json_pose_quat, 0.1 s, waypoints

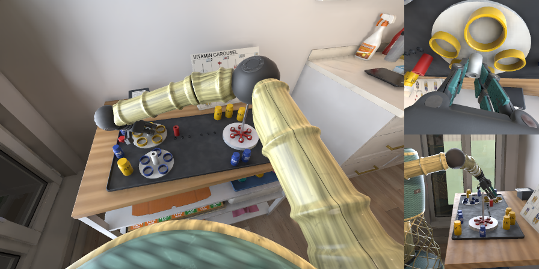R 593 427 846, 65 -11 -75, 17 99 0, 25. Camera 128 23 1372, 67 20 -71, 29 -96 0
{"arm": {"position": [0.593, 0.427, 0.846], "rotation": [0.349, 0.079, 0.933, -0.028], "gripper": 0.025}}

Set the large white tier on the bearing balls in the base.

{"arm": {"position": [0.596, 0.416, 0.876], "rotation": [0.351, 0.078, 0.933, -0.029], "gripper": 0.014}}
